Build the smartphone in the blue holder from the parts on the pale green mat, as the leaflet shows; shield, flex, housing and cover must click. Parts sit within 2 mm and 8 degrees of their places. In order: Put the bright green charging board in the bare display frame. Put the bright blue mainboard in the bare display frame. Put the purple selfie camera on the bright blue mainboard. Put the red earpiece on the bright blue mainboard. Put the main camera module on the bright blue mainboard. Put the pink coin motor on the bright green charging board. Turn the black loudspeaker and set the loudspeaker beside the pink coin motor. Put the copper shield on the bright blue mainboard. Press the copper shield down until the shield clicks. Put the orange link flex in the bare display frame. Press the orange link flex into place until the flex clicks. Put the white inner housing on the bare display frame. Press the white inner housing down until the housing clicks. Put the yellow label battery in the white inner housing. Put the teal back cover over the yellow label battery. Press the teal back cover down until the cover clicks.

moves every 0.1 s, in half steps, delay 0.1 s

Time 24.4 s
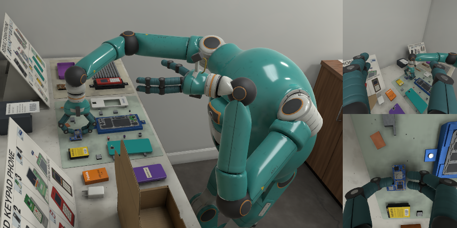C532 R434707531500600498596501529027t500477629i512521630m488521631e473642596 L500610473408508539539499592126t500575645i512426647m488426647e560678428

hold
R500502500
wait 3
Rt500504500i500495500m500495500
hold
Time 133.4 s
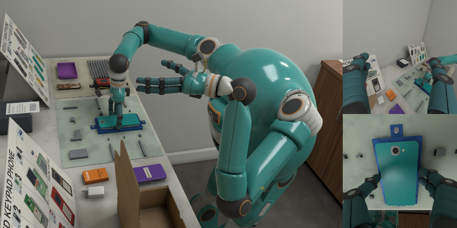C532 R467703553498600495470504595082t500449646i512547646m488549647e486642629 L500610473408508539539499592126t500575645i512426647m488426647e560678428

R500492500m500501500
R500488500m500499500
R500488498
R500490498
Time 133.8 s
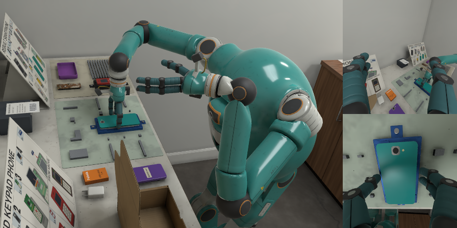C532 R467701553497600495470504595083t500449646i512548646m488551647e486641629 L500610473408508539539499592126t500575645i512426647m488426647e560678428

R500494500m500499500
hold
hold
hold
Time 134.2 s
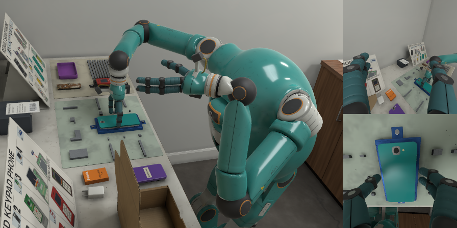C532 R467700553497600494470505595083t500449646i512549646m488550647e486640629 L500610473408508539539499592126t500575645i512426647m488426647e560678428

hold
R497498522506500499500
R494496546512500498500
R493490554514500500500
R493488550514500500500
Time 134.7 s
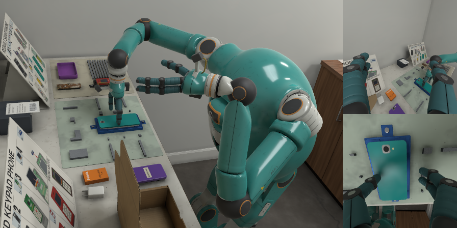C532 R466699560498600500470499595083t500449646i512549646m488550647e487639631 L500610472408508539539499592126t500575645i512426647m488426647e560678428

R496496532510500499500
R498508512
R500516502
R500520500
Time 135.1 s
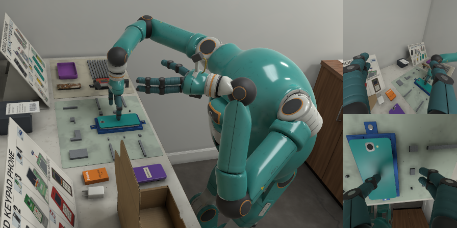C532 R465699565498600506470494595083t500449646i512549646m488550647e489637633 L500610472408508539539499592126t500575645i512426647m488426647e560678428

R500522500
R500528500
R500530502
R499528504
